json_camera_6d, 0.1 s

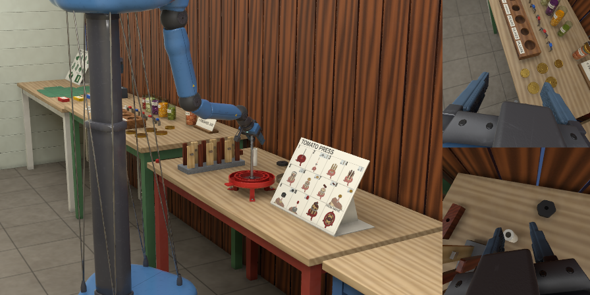R 178 -34 3285, 41 56 72, 81 14 -57, 46. L -577 -408 3539, -4 56 83, 100 -2 6, 94. Base. Camera 1673, 0 -97 -25
{"right": {"position": [0.178, -0.034, 3.285], "rotation": [0.427, -0.813, 0.395, 0.806, 0.144, -0.574], "gripper": 0.046}, "left": {"position": [-0.577, -0.408, 3.539], "rotation": [-0.044, -0.831, 0.554, 0.998, -0.015, 0.057], "gripper": 0.094}, "base": [0.000, 0.000, 0.000]}

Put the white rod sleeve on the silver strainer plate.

{"right": {"position": [0.174, -0.037, 3.288], "rotation": [0.416, -0.816, 0.402, 0.816, 0.140, -0.561], "gripper": 0.046}, "left": {"position": [-0.578, -0.408, 3.538], "rotation": [-0.045, -0.831, 0.554, 0.998, -0.016, 0.057], "gripper": 0.094}, "base": [0.000, 0.000, 0.000]}
